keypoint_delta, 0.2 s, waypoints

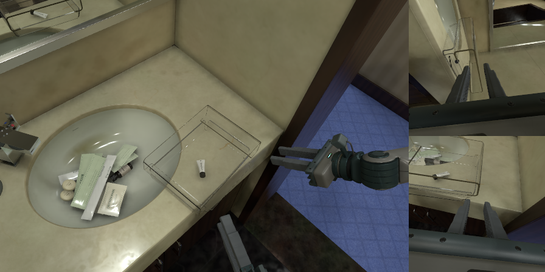R 289 722 460, -59 64 49, 64 0 77, 32. L 125 715 256, -34 1 94, 0 -100 0, 32. Camera 1614, 9 81 58, 99 -11 0

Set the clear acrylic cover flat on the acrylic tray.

R499501499 L499501499
